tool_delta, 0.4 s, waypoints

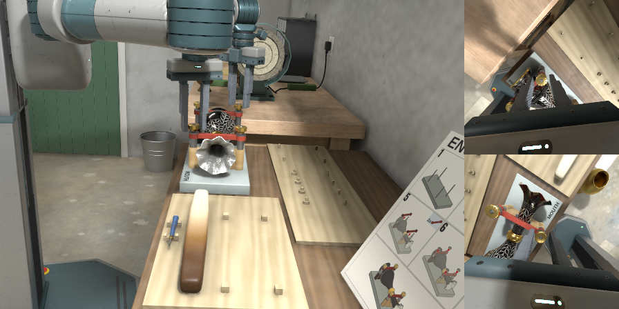R -81 296 1062, 0 100 0, -92 0 -39, 37. L 36 276 1277, 0 100 0, 82 0 -57, 39. Base. Camera 1237, 2 33 94, 100 -5 0

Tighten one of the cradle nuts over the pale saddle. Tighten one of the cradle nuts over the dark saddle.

R499499500499500419500 L501499509500500437500 B500500500
